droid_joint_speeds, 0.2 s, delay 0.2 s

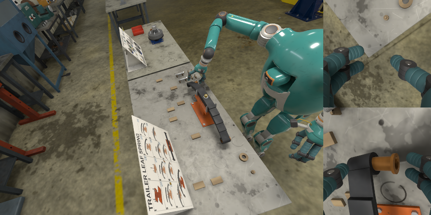R joints 89 88 -83 121 -113 67 79, 488 -339 84, 35 -13 -93, -89 27 -37, 76, tips 0 -47 145, 12 46 147, -12 46 147. L joints 90 111 -54 132 -82 86 -86, 387 372 254, 28 13 -95, -64 -71 -28, 35, tips 0 27 146, 12 -25 147, -12 -25 147. Torso joints 444. Base. Camera 840 476 864, -4 -64 -77, -95 26 -17

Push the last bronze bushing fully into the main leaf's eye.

[-0.06, 0.10, 0.01, -0.04, 0.08, -0.30, -0.65, 0.40, 0.000, 0.000, 0.000, 0.000, 0.000, 0.000, 0.000, 0.000, 0.000, 0.00, 0.00, 0.00, 0.00, 0.00, 0.00, 0.00, 0.72, 0.000, 0.000, 0.000, 0.000, 0.000, 0.000, 0.000, 0.000, 0.000, 0.000, 0.000, 0.000, 0.00]
